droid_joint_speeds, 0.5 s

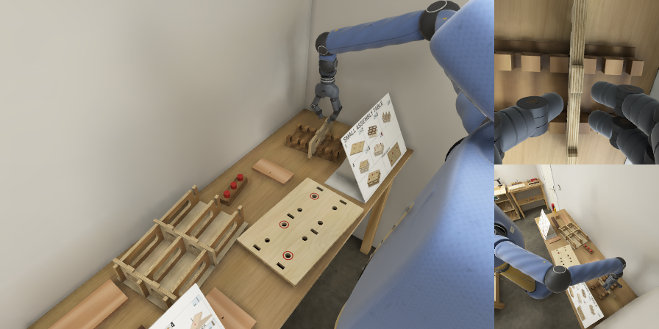R joints 100 55 -128 68 -68 16 -90, 792 -704 150, -7 -2 -100, -97 -23 7, 24, tips 0 -24 176, 15 23 178, -15 23 178. Torso joints 853. Base. Camera 45 472 1083, 56 -49 -67, -70 -72 -5

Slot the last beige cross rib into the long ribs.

[-0.20, -0.02, 0.14, -0.09, 0.03, -0.05, -0.04, 0.84, 0.000, 0.000, 0.000, 0.000, 0.000, 0.000, 0.000, 0.000, 0.000, 0.005, 0.000, 0.000, 0.000]
